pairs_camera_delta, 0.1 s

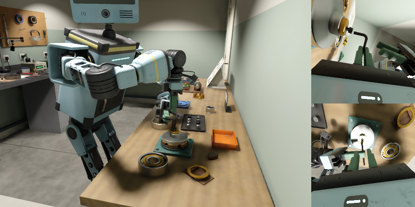R 74 19 914, 0 96 30, 16 29 -94, 24. L 48 66 934, 4 25 -97, 18 -95 -24, 6. Base. Camera 478, 0 -96 -30

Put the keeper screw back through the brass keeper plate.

R: position x=+0 y=+0 z=+0 | L: position x=+0 y=+4 z=+1 rotation rx=-0.3 ry=+0.1 rz=+0.0 grip=-6
